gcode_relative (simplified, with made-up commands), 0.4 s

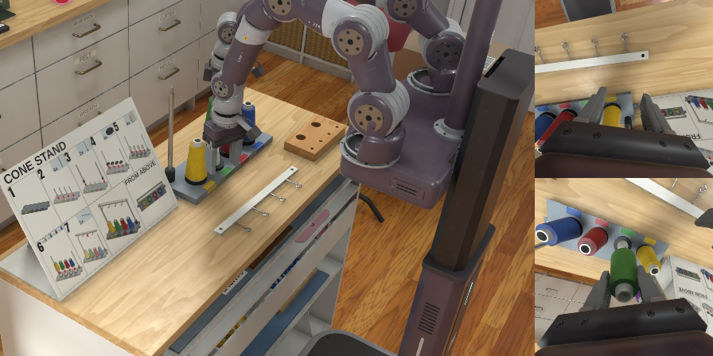R 527 72 183, 8 5 -100, -50 87 0, 46. L 414 208 131, 1 0 -100, 35 94 0, 60. Base. Camera -370 1495 1188, 37 -72 -59, -85 -51 9

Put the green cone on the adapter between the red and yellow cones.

T1 G91 G1 X-1.1 Y-0.7 Z-34.4 A0.0 B0.0 C0.0 S39.6
